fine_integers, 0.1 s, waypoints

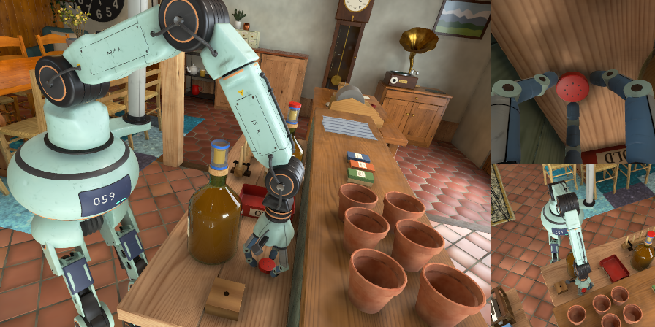R 513 152 780, -1 0 -100, -92 39 1, 47, tips 0 -30 147, 28 16 147, -28 16 146. Base. Camera 734 -330 1318, -49 74 -46, 79 60 11
51324,15228,78043,17289,-26174,-73,4696,0,-3049,14667,2774,1605,14659,-2762,1597,14641,0,0,0

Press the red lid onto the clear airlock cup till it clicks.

51308,15222,77746,17296,-26189,-64,2470,0,-2268,14667,2159,1183,14659,-2151,1287,14641,-34,34,-1
